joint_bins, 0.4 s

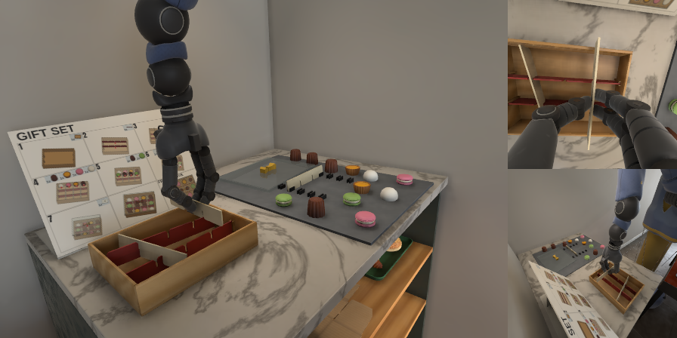R joints -7 134 -51 124 -25 12 -103, 319 -745 960, -6 -3 -100, -82 -58 6, 0, tips 0 -10 176, 15 9 178, -15 8 178. Torso joints 728. Base. Camera 308 -107 1225, -18 -93 -30, -98 21 -6

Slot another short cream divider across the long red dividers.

129 128 126 128 129 128 127 0 128 128 128 128 128 128 128 128 128 128 128 128 128
